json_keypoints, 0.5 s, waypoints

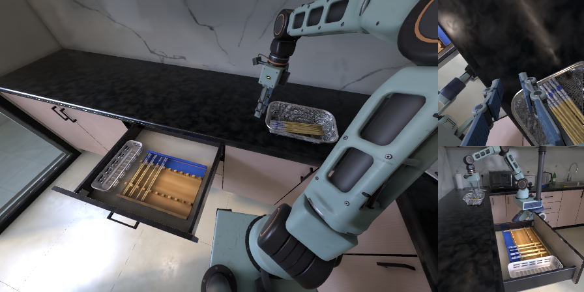R 496 38 938, -10 6 -99, 89 -45 -12, 32. Base. Camera -8 146 1349, 58 8 -81, 14 -99 0
{"arm": {"points": [507.8, 31.2, 1056.7, 472.5, 50.0, 940.6, 518.6, 26.7, 934.5]}, "base": [0.0, 0.0, 0.000]}

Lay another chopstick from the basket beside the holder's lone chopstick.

{"arm": {"points": [552.7, -147.8, 1055.8, 509.5, -144.3, 941.0, 560.7, -148.5, 933.3]}, "base": [-0.1, -0.1, 0.000]}
